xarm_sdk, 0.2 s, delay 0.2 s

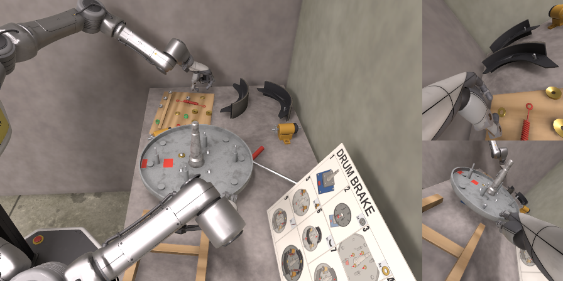R 729 -196 79, 0 1 -100, 18 98 1, 39, tips 31 105 101, 29 155 105, 5 165 110, -19 156 105. L 713 562 50, 0 0 -100, -92 -39 0, 19, tips 16 -26 122, 17 -75 124, 7 -47 80, -11 -43 71. Base. Camera 683 -665 804, 4 76 -65, 100 -5 0
right.set_servo_cartesian([729.3, -196.4, 79.3, 179.5, 0.2, 169.8])
right.set_gripper_position(319)
right.move_thumb(30.5, 104.9, 100.8)
right.move_index(29.2, 154.6, 104.9)
right.move_middle(4.7, 165.4, 110.2)
right.move_ring(-19.4, 156.1, 105.4)
left.set_servo_cartesian([713.3, 562.1, 50.0, 179.9, 0.2, -66.8])
left.set_gripper_position(153)
left.move_thumb(15.7, -26.0, 121.9)
left.move_index(17.2, -75.0, 123.8)
left.move_middle(7.0, -46.8, 79.9)
left.move_ring(-10.7, -43.2, 71.4)
base.move(0.0, 0.0, 0.0)

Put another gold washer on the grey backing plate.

right.set_servo_cartesian([729.4, -196.4, 78.2, 180.0, 0.1, 169.8])
right.set_gripper_position(311)
right.move_thumb(30.7, 105.0, 100.9)
right.move_index(29.2, 155.0, 104.7)
right.move_middle(4.7, 164.2, 112.2)
right.move_ring(-19.1, 155.6, 106.2)
left.set_servo_cartesian([713.1, 561.0, 46.5, 179.9, -0.1, -66.6])
left.set_gripper_position(158)
left.move_thumb(15.6, -26.0, 121.8)
left.move_index(17.0, -74.9, 123.8)
left.move_middle(7.0, -46.8, 80.0)
left.move_ring(-10.7, -43.2, 70.7)
base.move(0.0, -0.1, 0.0)
